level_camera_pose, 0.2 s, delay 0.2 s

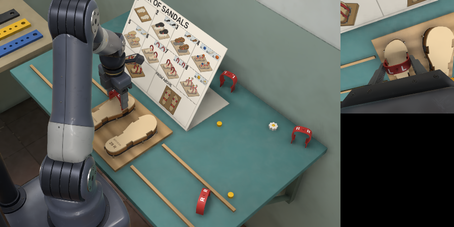R -168 1108 1057, 0 100 0, 65 0 -76, 67. Base. Camera 1176, 0 75 67, 100 0 0
R458777514500600500565500424067 B500500500

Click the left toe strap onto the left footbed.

R458779514500600500566500425057
